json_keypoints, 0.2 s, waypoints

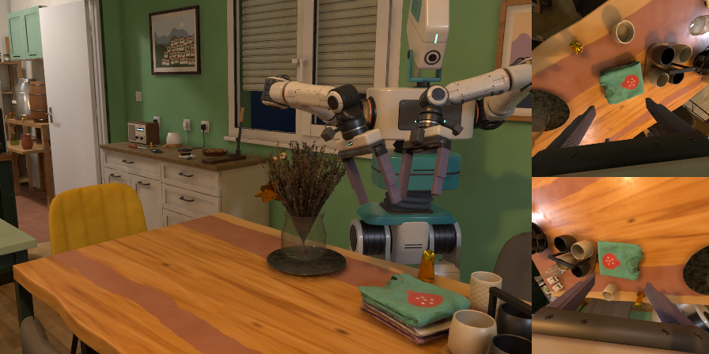R 516 -267 1057, 12 35 -93, -90 -36 -25, 115. L 459 -145 1059, 35 -23 -91, 90 35 25, 116. Base. Camera 1641 -613 1342, -98 6 -20, 6 100 0
{"right": {"points": [501.8, -309.1, 1168.3, 576.9, -242.9, 1073.6, 455.4, -292.1, 1039.7]}, "left": {"points": [417.3, -117.7, 1167.9, 520.1, -121.4, 1076.2, 398.1, -169.5, 1041.6]}, "base": [0.0, 0.0, 0.000]}

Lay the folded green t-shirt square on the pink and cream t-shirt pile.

{"right": {"points": [500.0, -306.7, 1193.9, 584.2, -236.7, 1105.1, 452.9, -289.7, 1062.1]}, "left": {"points": [415.5, -115.0, 1193.3, 527.1, -115.0, 1107.3, 395.8, -166.8, 1063.7]}, "base": [-0.2, 0.0, 0.000]}
